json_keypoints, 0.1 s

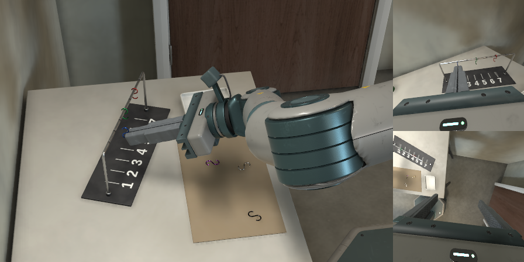R 557 -459 355, 0 0 -100, 0 -100 0, 128. L 706 -41 106, 85 -33 -41, -36 -93 1, 1. Camera 703 870 927, -9 -74 -67, -99 13 -1
{"right": {"points": [557.5, -459.3, 474.7, 557.2, -385.1, 354.9, 557.2, -533.1, 354.6]}, "left": {"points": [603.8, -1.4, 154.6, 702.3, -50.5, 105.6, 709.8, -31.0, 105.5]}}

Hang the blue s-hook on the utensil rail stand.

{"right": {"points": [557.5, -458.8, 474.9, 557.4, -384.7, 355.0, 557.3, -532.7, 354.8]}, "left": {"points": [608.8, -2.8, 153.3, 707.5, -51.5, 104.5, 714.6, -32.8, 104.4]}}
